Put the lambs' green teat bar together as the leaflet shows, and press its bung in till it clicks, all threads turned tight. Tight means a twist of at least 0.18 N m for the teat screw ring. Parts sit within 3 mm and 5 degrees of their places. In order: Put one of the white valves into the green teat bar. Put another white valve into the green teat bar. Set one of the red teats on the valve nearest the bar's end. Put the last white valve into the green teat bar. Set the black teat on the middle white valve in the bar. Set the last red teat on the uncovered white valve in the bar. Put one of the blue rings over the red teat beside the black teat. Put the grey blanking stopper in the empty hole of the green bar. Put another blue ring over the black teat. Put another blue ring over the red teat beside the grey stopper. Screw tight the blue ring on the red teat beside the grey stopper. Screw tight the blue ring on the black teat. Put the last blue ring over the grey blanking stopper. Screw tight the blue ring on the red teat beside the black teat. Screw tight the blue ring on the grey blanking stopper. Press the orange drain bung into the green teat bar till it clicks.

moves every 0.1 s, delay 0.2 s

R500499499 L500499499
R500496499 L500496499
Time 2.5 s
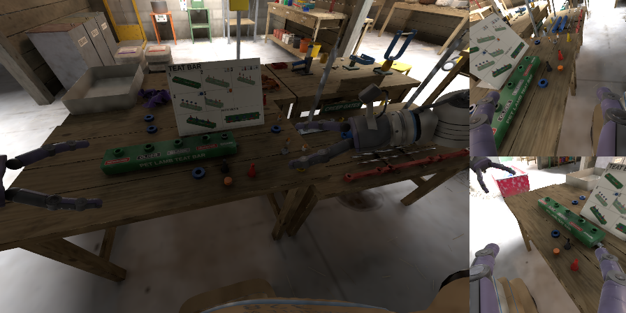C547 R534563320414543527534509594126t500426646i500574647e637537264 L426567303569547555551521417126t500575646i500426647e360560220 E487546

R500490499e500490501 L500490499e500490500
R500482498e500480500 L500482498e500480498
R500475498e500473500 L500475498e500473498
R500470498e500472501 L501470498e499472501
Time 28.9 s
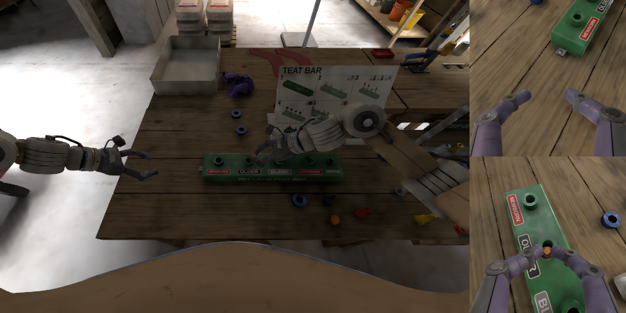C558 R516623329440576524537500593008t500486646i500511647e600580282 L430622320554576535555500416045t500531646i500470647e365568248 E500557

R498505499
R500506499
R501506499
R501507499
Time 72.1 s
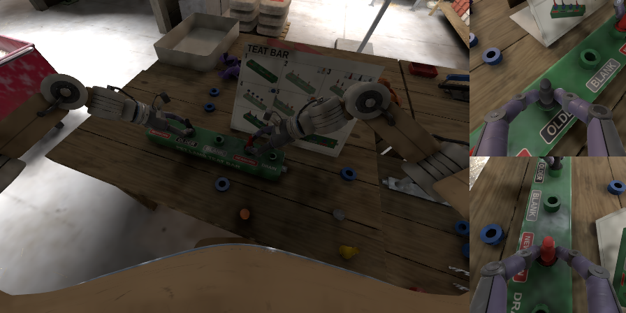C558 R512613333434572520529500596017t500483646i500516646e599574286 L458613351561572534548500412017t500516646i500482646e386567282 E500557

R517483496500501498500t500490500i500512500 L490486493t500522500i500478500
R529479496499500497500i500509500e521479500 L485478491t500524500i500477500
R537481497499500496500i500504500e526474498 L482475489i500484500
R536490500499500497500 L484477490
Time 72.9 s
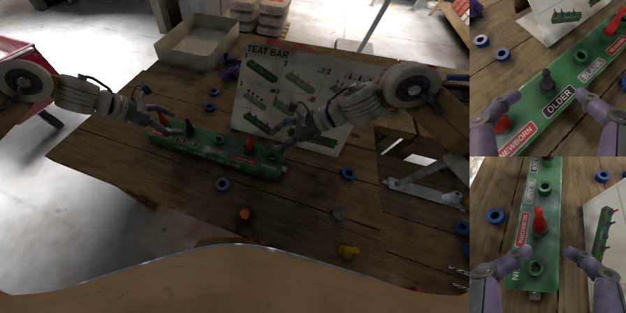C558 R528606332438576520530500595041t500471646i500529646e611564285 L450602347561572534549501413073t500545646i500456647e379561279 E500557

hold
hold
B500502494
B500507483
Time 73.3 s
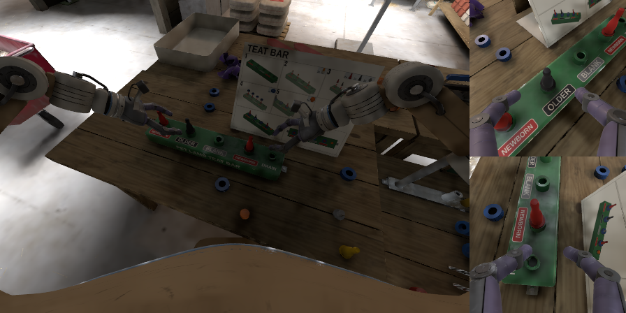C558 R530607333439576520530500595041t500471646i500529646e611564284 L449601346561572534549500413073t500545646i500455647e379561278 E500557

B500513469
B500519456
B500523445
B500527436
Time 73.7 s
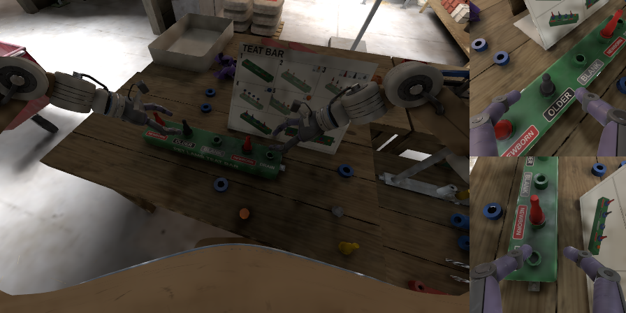C558 R530607333439576520530500595041t500471646i500529646e611564284 L449601346561572534549500413073t500545646i500455647e378561278 E500557

B501530428
B501533421
R500499499 B501534418
B501534419
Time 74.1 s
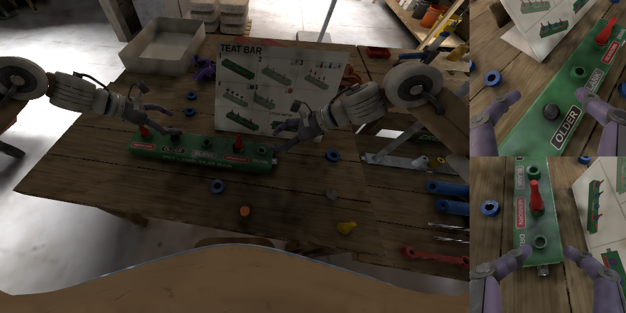C558 R530607333439576520530500595041t500471646i500529646e611564284 L449601346561572534549500413073t500545646i500455647e378561278 E500557

B502535418
B501533422
B501530429
B501526437
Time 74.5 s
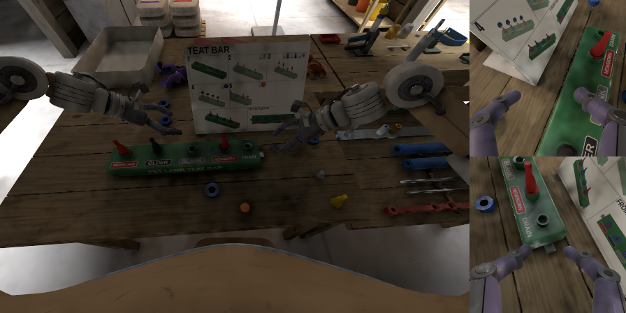C558 R530607333439576520530500595041t500471646i500529646e611564284 L449601346561572534549500413073t500545646i500455647e379561279 E500557

B501522446
B500517458
B499512471
B500507483
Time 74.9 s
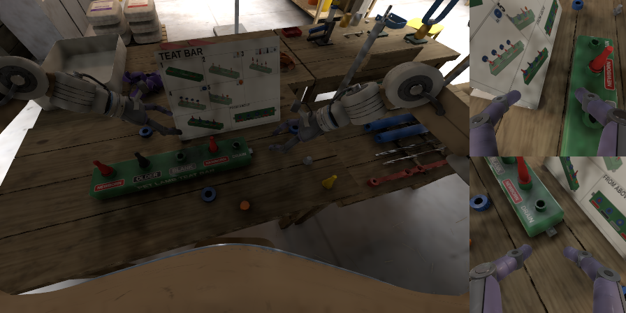C558 R530607333439576520530500595041t500471646i500529646e611564284 L450602346561572534549500413073t500545646i500455647e379561278 E500557

hold
hold
hold
hold
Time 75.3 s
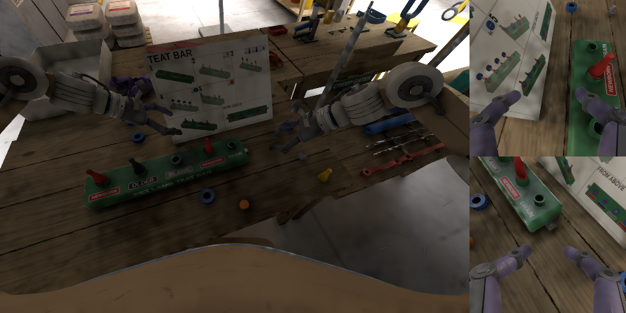C558 R530607333439576520530499595041t500471646i500529646e611564284 L450601346561572534549500413073t500545646i500455647e379561279 E500557

hold
hold
hold
R506500498500501500500 L488499497500495500500
R513500497500503501500 L474499495500490500500
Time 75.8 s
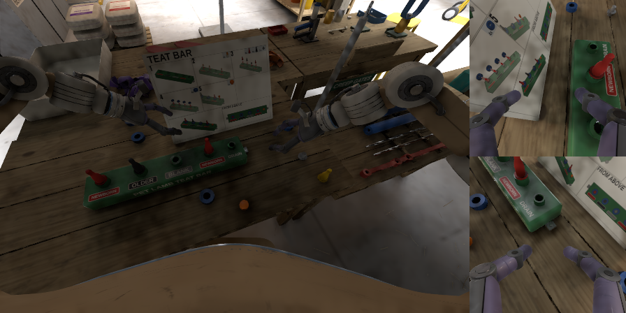C558 R530607333439576520530500595041t500471646i500529646e611564284 L449601346561572534549500413073t500545646i500455647e379561278 E500557

R520501496501505501500 L461500495500485500500
R526502496501506501500 L455500498500482500500
R530504496501506502500 L454502502500481500500
R533504496500507502500 L454504507500480500500
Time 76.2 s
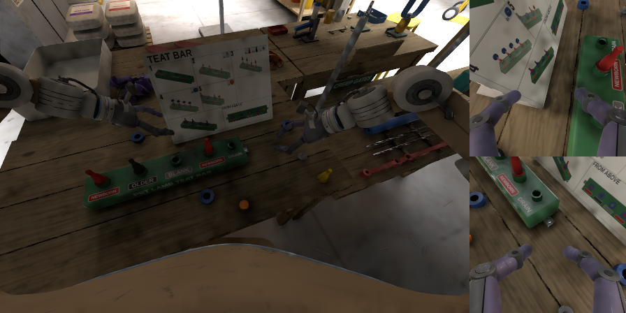C558 R534607332439576522534500594041t500471646i500529646e615565281 L440602345556572541559500419073t500545646i500455647e373561272 E500557

R533504496500508502500 L456505512500480500500
R533503496501508502500 L456506516500480500500
R533504495501507502500 L458508521500481501500
R533505495501507501500 L460509525500481501500
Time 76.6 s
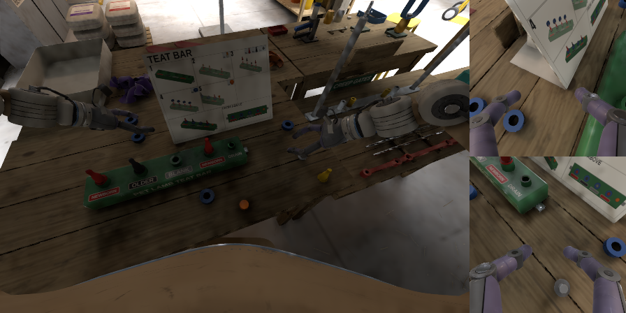C558 R547609331440574529543500590041t500471646i500529646e624564271 L421604349543572555579500438073t500545646i500455647e367559263 E500557

R531506497501508501500 L461510528500480501500
R525506498501508502500 L462510529501480500500
R516508500 L465510529501480500500
R507509501 L470510527501482501500
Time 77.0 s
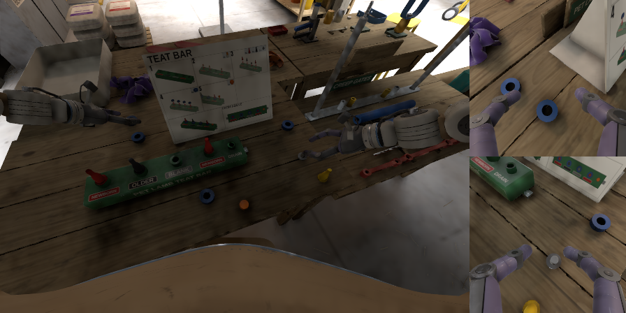C558 R560611330442573536552500585041t500471646i500529646e631562260 L404608359527572563592500461073t500545646i500455647e367560263 E500557

R501506501 L479511523500488501500
L486512519500493501500
L494508512
hold
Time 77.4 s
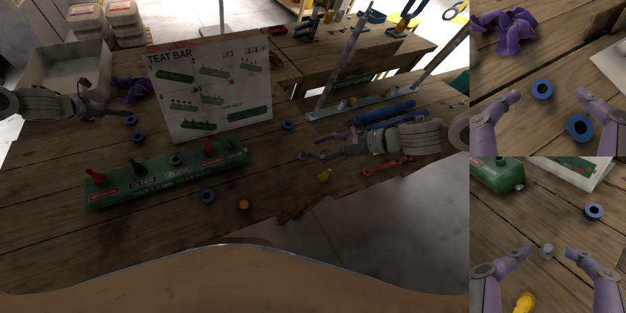C558 R564615331442572539556500583041t500471646i500529646e632562257 L391613370512572568599500484073t500545646i500455647e372563268 E500557

hold
hold
hold
hold
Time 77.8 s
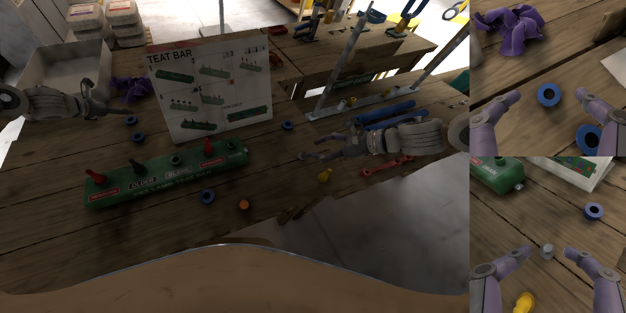C558 R564615331442572539556500583041t500471646i500529646e632562256 L389615373509572568599500486073t500545646i500455647e374564271 E500557

hold
R499498500
hold
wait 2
R497508500t500504500i500496500 L500509502t500495500i500505500
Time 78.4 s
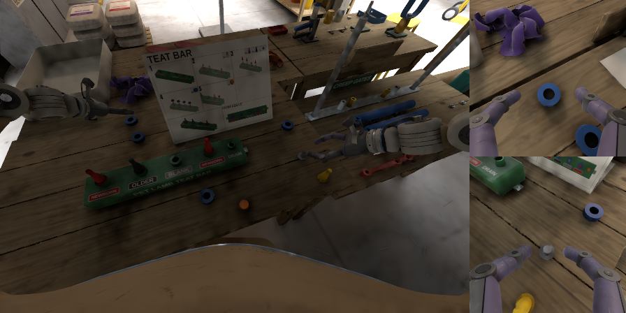C558 R564615331442572539556500583041t500471646i500529646e632562257 L389615373509572569599500486073t500545646i500455647e374564271 E500557

R495516502 L501520505e508506507
R493522503t500504500i500496500 L502529507t500495500e512509509
R493523504t500504500i500496500 L501530508t500495500i500505500e514510510
R494520502t500504500i500496500 L501527506t500495500i500505500
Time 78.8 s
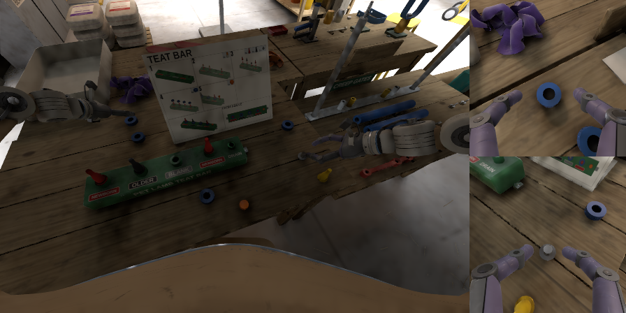C558 R563618332442572539556500583036t500474646i500526646e631564258 L389619375510572568599500486066t500542646i500458647e375565272 E500557

R497515501t500504500i500496500 L501519503t500495500i500505500
R499507500t500504500i500496500 L501508500t500495500i500505500
R500502499t500504500i500496500 L500502499t500495500i500505500
Rt500504500i500496500 Lt500495500i500505500
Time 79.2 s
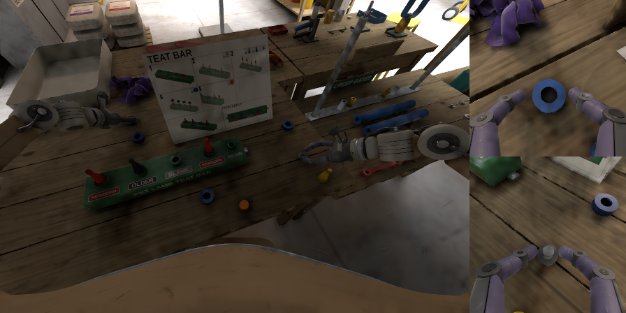C558 R561627333442572538556500583027t500478646i500522646e628569258 L390630378510572568599500486055t500536646i500464647e380569274 E500557

Rt500504500i500496500 Lt500494500i500505500
R500499499t500504500i500496500 Lt500494500i500506500
Rt500504500i500496500 Lt500499500i500501500
Rt500504500i500496500 L501495498t500496498i500507498
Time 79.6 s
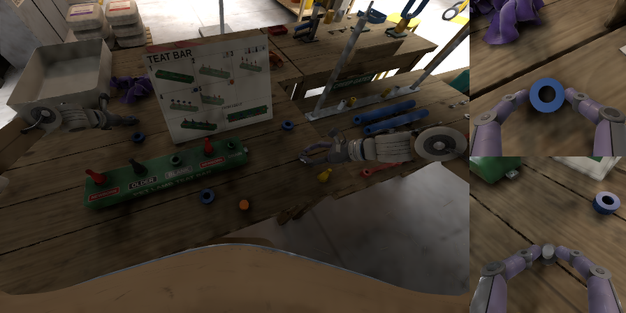C558 R561628333442572539556500583017t500484646i500517646e628569258 L390631378509572569599500486044t500529646i500469647e380569275 E500557

R499496499t500502499i500496499 L501492498t500492497i500513496
R498486502500499500500t500505497i500491496 L500488499t500489497i500516496
R497473507500498500500t500508496i500486494 L500486499
R493461516501496500500 L500486499
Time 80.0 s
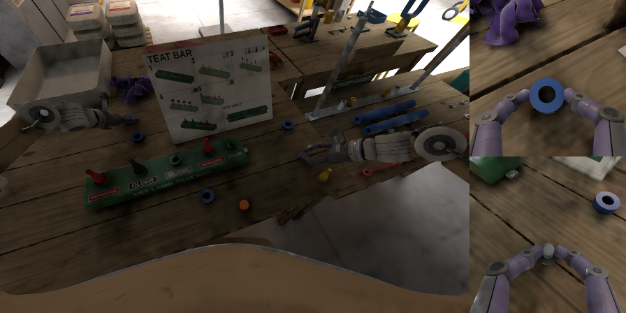C558 R560627333442572539556500583013t500486646i500516647e628569259 L390630378509572569599500486041t500528646i500470646e380569274 E500557

R489456523500495500500t500509497i500487495 L500487499500500499500
R488462524500495500500 L500489499
R489472520500496500500 L500491499
R493485511 L500494498
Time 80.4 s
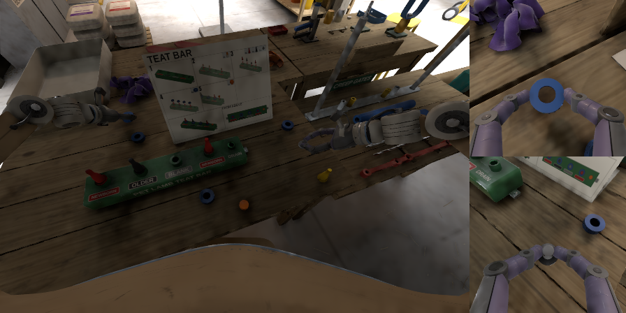C558 R558614339441572536552500585011t500486645i500514646e626566266 L390625378510572569599500486040t500528646i500471646e378567274 E500557

R498493503
hold
hold
hold
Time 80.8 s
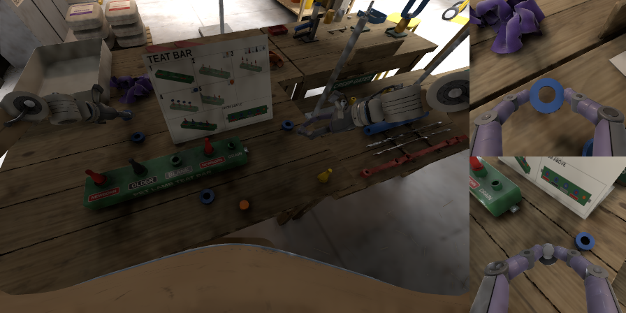C558 R555607344439572534549500587011t500487646i500514646e622563273 L390623378510572568599499486040t500528646i500471646e378567274 E500557

hold
hold
R500500499
hold
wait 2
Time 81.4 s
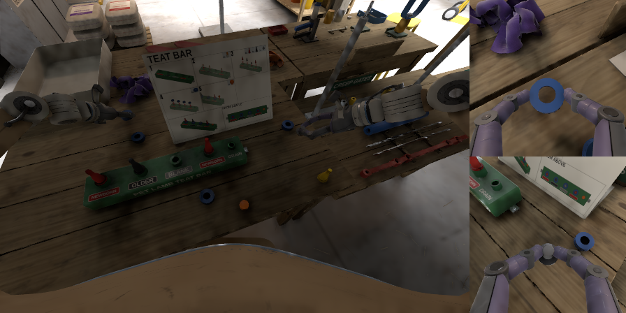C558 R555607345439572534549500587011t500487646i500514646e622563273 L390623378510572568599499486040t500528646i500471646e378567274 E500557

B500501504
B499505516
R500498498 B499509534
B498514550
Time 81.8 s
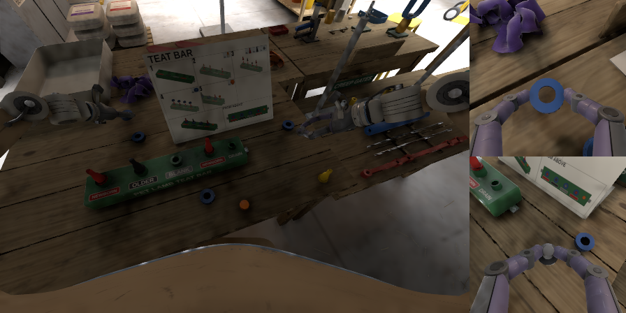C558 R555607345439572534549500587011t500487646i500514646e622563273 L390623378510572568599500486040t500528646i500471646e378567275 E500557

B497517562
B497519567
B497518568
B497517561
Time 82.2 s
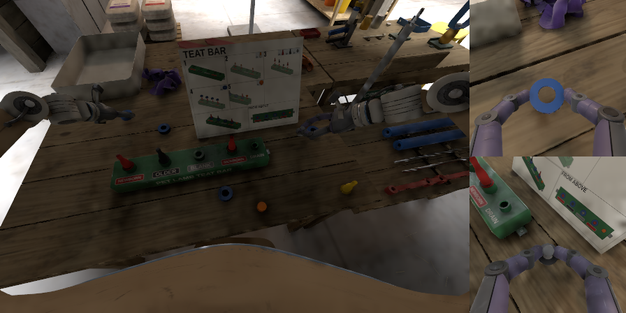C558 R555607344439572534549500587011t500487646i500514646e624563270 L389623377510572568599500486040t500528646i500471646e380567277 E500557

B498514551
B499509533
B499504516
hold
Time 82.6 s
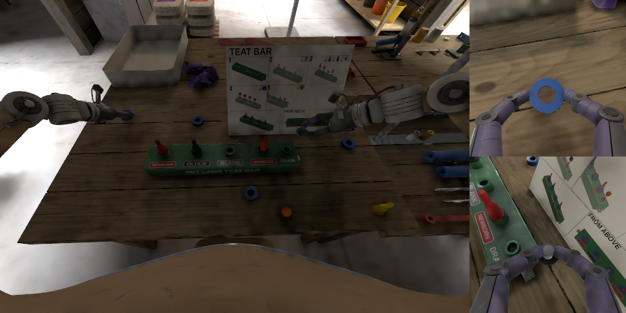C558 R555607344439572534549500587011t500487646i500514646e624563272 L390623378510572569599499486040t500528646i500471646e380567276 E500557

hold
hold
hold
R494495501500499500500 L507493491500504500500
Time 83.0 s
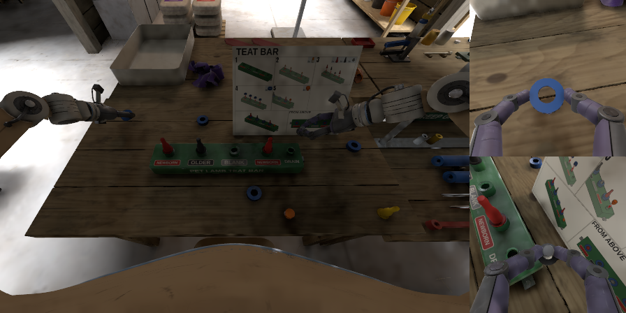C558 R555607344439572534549500587011t500487646i500514646e622563273 L390623378510572569599500486040t500528646i500471646e378567274 E500557

R487490504500497500500 L516487482500509500500
R479486506500496500500 L524482474500513500500
R474484507500495500500 L528479471500516500500
R469483507500493500500 L531477468500518500500
